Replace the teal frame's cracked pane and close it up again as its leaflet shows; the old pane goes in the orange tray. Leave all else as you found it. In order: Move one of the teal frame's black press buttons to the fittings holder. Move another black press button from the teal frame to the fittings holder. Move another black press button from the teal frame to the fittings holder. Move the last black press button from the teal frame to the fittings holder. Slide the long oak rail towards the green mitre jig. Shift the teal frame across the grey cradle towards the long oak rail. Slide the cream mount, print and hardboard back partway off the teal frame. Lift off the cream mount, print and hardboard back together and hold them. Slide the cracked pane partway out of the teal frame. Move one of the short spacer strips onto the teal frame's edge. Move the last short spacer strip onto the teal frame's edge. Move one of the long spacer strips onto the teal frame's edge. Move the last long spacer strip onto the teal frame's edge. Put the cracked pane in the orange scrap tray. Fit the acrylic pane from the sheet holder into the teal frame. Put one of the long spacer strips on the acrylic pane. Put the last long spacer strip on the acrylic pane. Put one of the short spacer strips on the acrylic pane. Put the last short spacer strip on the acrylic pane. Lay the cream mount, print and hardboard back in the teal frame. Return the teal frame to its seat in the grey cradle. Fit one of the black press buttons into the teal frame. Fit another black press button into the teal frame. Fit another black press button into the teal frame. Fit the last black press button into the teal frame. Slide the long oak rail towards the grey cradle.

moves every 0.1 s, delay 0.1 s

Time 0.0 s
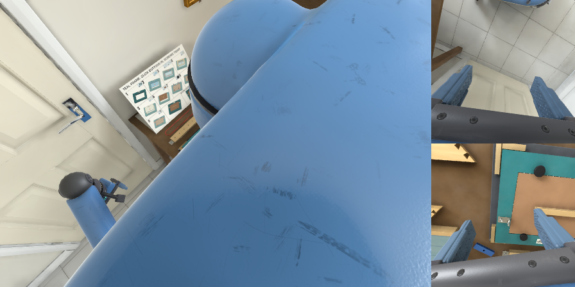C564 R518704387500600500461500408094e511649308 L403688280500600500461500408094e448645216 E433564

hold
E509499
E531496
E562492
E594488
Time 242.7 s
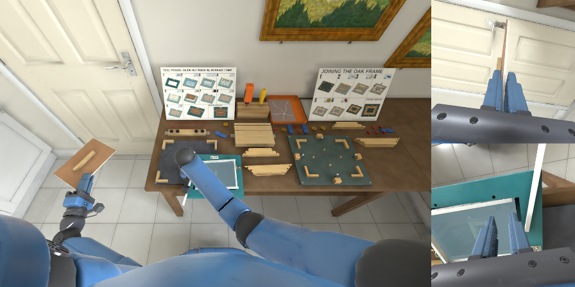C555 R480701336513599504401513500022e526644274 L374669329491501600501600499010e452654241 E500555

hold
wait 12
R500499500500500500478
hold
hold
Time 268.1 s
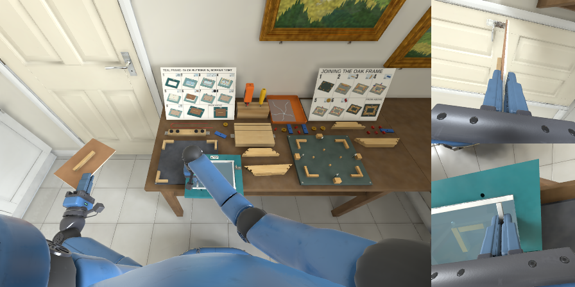C555 R478708340500600500400500500006e527643278 L374669329491501600501600499010e452654241 E500555

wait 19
R500499500500499500510
R500499500500499500508
hold
hold
hold
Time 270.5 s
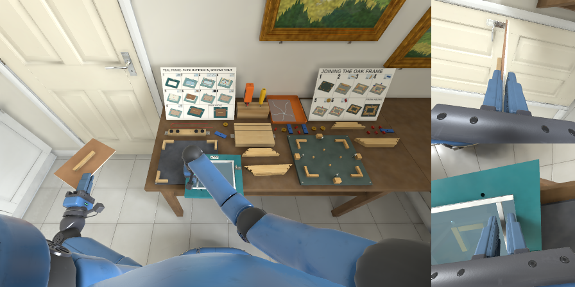C555 R478708340500600500400500499014e527643278 L374669329491501600501600499010e452654241 E500555

hold
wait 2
R500496500
R500489500
R498486504
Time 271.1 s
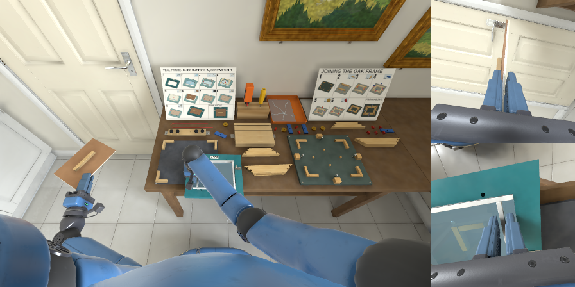C555 R478707340500600500400500499014e527643278 L374669329491501600501600499010e452654241 E500555

R495488512
R494492512
R497497506
hold
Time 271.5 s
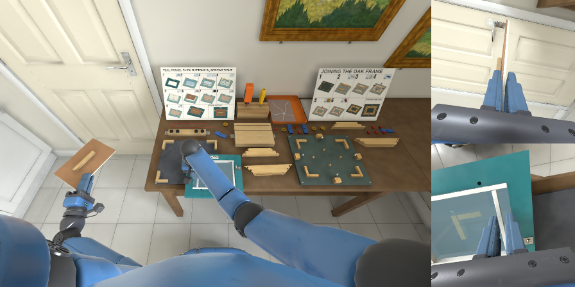C555 R476702344500600500400500499014e525640281 L374669329491501600501600499010e452654241 E500555

hold
hold
hold
hold
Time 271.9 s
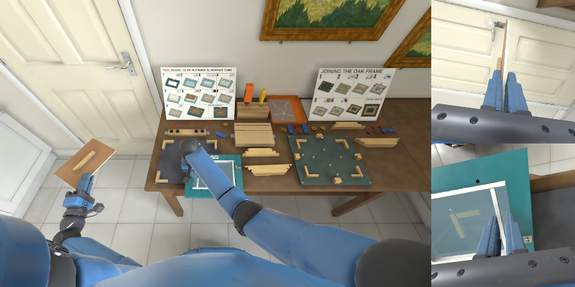C555 R476702344500600500400500499014e525640281 L374669329491501600501600499010e452654241 E500555

hold
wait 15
R500500500500500501540
R500500500500500501540
R500499500500500500540
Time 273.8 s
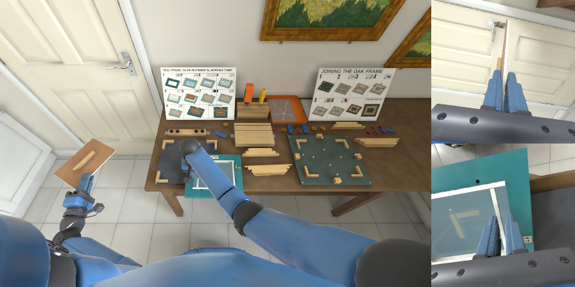C555 R476702344500600500400500499014e525641281 L374669329491501600501600499010e452654241 E500555

R500499500500500500540
R500500500500500500540
R500500500500500500540
R500499500501500500529
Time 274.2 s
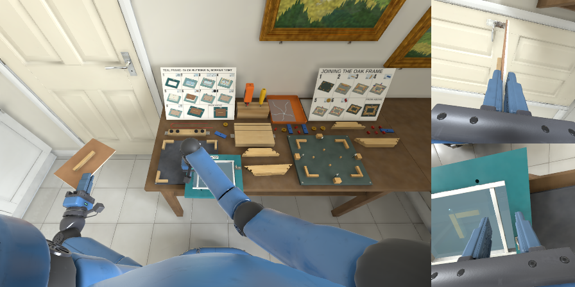C555 R476702344500600500400500499053e525641281 L374669329491501600501600499010e452654241 E500555

hold
R501500499
hold
hold
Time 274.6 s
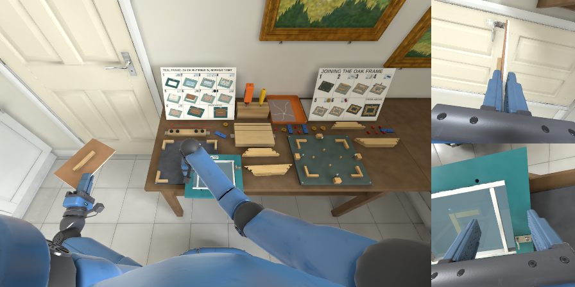C555 R476702344500600500400500499075e525641281 L374669329491501600501600499010e452654241 E500555

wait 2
R497500502
R493500505
R490500506
R489500507
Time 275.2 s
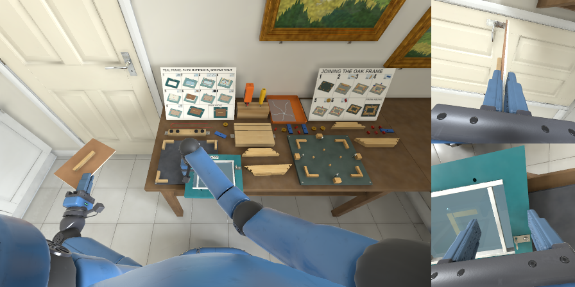C555 R474702346500600500400500499075e523639283 L374669329491501600501600499010e452654241 E500555

R492505505
R496511503
R499514501
R500512500
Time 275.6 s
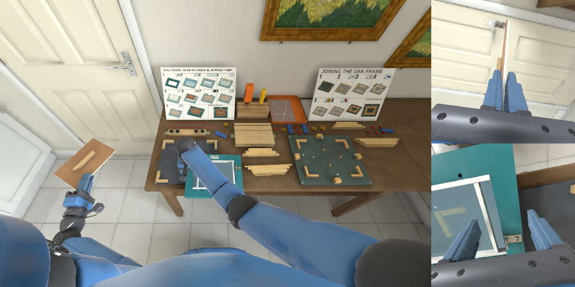C555 R471706348500600500400500499075e521636286 L374669329491501600501600499010e452654241 E500555

R498509500
R494504500
R491500500
R491499500
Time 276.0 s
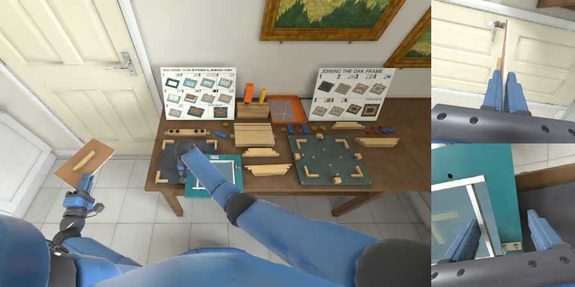C555 R469709348500600500400500499075e518635287 L374669329491501600501600499010e452654241 E500555

R492500500
R493500499
R494499499
R496499500
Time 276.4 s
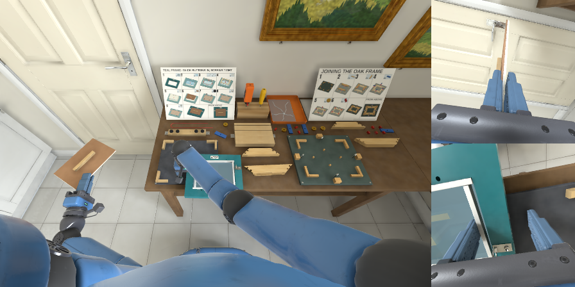C555 R466709348500600500400500499075e516633288 L374669329491501600501600499010e452654241 E500555

R498500500
R499500500
hold
hold
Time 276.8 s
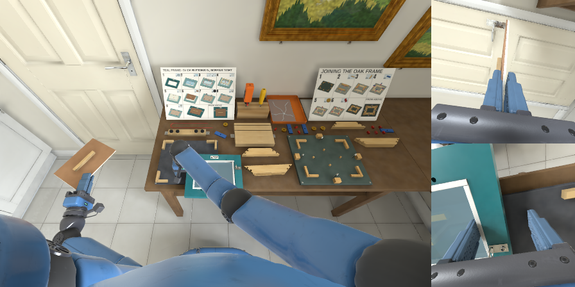C555 R465709348500600500400500499076e516632288 L374669329491501600501600499010e452654241 E500555

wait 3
R503496500
R506492500
R507484499
R509478499
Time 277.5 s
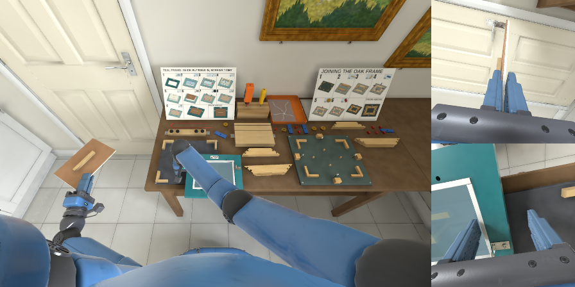C555 R467707348500600500400500499075e518634287 L374669329491501600501600499010e452654241 E500555

R524485500
R540495500
R549500500
R552501500
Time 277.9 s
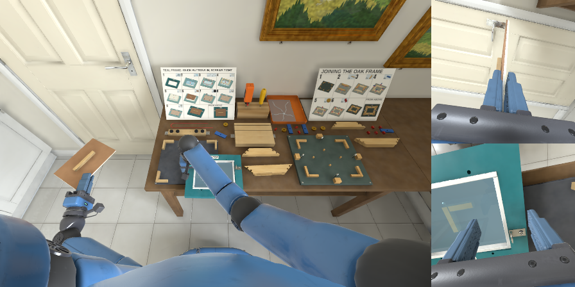C555 R479701348499600501400499499075e528641282 L374669329491501600501600499010e452654241 E500555

R552501499
R551501499
R551501500
R552501500
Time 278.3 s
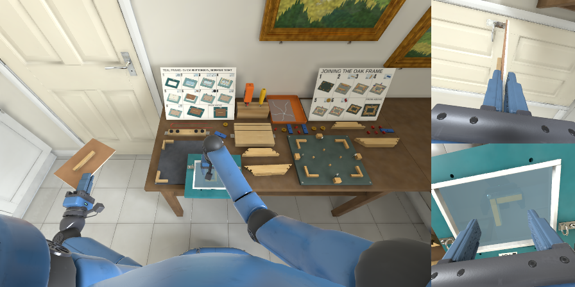C555 R499702348499600501400499499075e537646277 L374669329491501600501600499010e452654241 E500555

R551501500
R548501500
R537504500
R523508500
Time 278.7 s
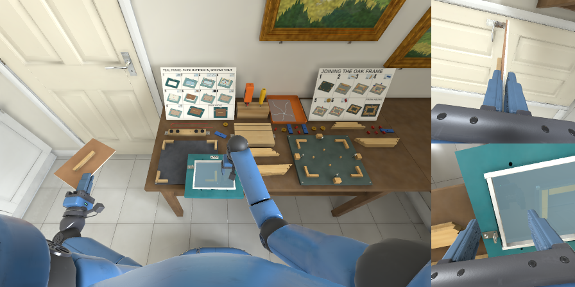C555 R522702348499600500400499499075e545649271 L374669329491501600501600499010e452654241 E500555

R511512500
R503514500
R501512500
R501509500
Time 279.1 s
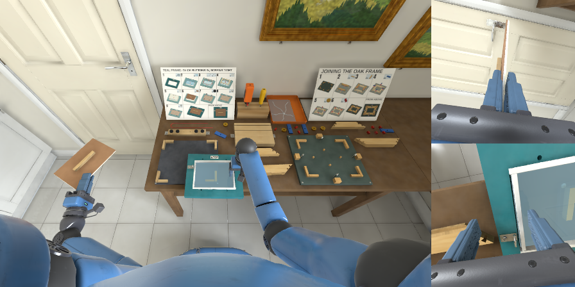C555 R528708348500600500400500499075e548650270 L374669329491501600501600499010e452654241 E500555

R503505500
R505501500
R506499500
R505499500
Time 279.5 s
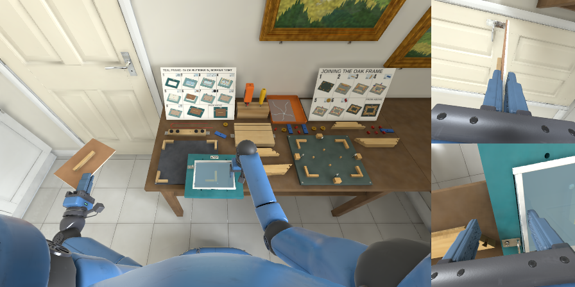C555 R529710348500600500400500499075e548650270 L374669329491501600501600499010e452654241 E500555

hold
hold
R497499500
R493497501
